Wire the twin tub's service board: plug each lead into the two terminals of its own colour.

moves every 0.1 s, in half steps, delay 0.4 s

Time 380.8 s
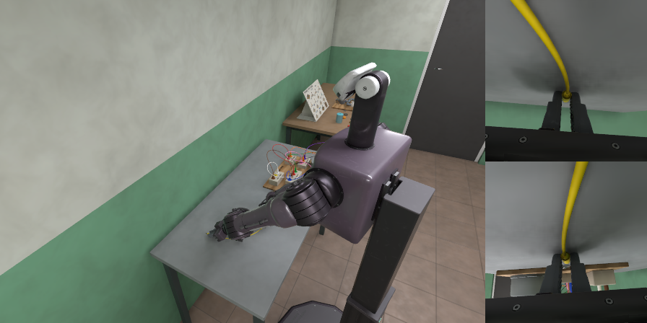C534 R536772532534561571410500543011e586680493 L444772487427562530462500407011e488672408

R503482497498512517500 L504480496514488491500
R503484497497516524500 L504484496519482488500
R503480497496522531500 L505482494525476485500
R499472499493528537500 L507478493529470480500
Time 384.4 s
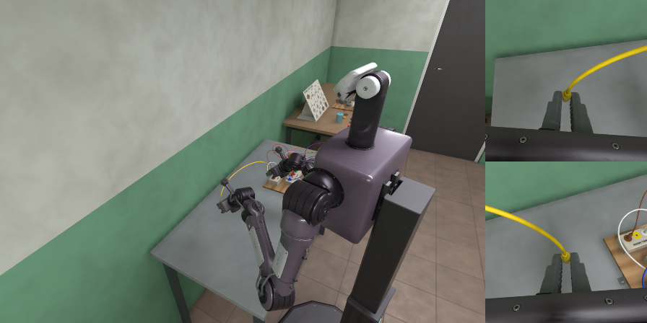C534 R523708529449568553572500570011e638689482 L464708472449569552571501570011e515691358

hold
hold
hold
B500497501
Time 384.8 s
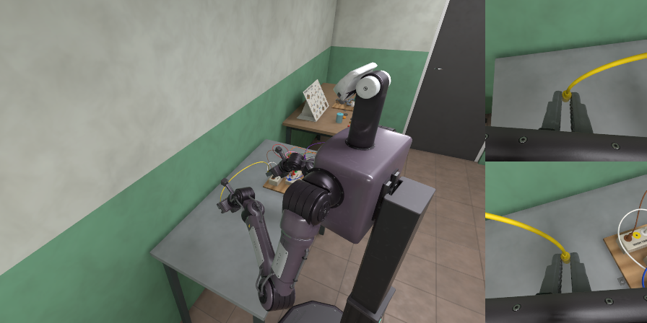C534 R523709529449568553572500570011e638689482 L464708472449569552571501570011e515691358

B500492501
B501485502
B501479503
B502474505
B502469505
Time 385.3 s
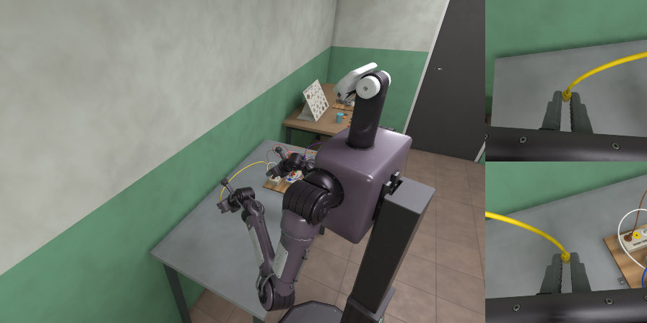C534 R523708529449568553572500570011e638689482 L464708472449569552571501570011e516691359

B502463506
B502458507
B503454508
B503451508
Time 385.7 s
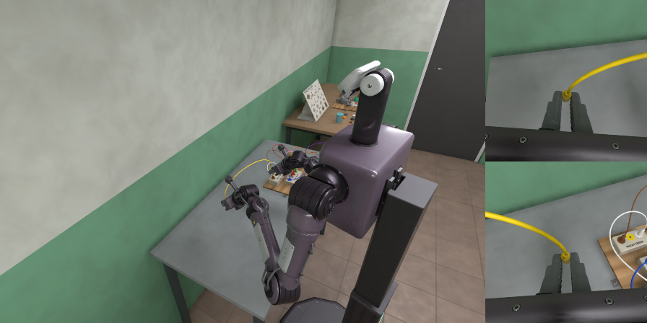C534 R528708536448568552571500571011e645689492 L471708478448569551571501571011e524691367

B503447509
B503443509
B504440510
B504438510
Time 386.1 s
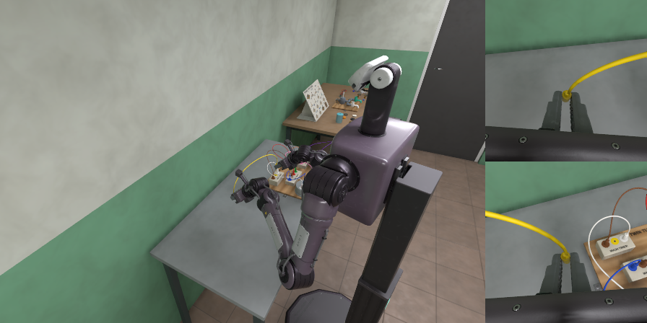C534 R538708549447568551569500572011e656689508 L482708489447569550569501572011e539691380

B504437511
B504435511
B504435511
B504434511
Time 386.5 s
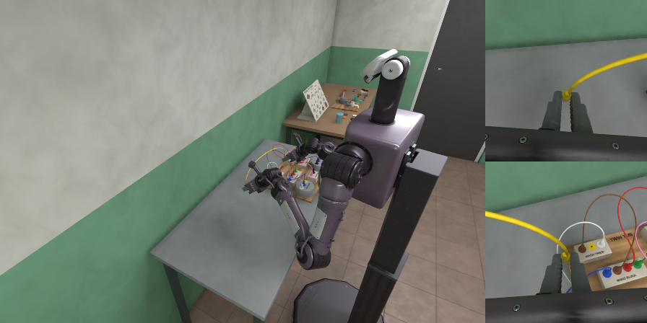C534 R549708564446568550567500574011e667689524 L494708503446569549567501574011e552691394

B504435511
B504435511
B504436510
B503439510
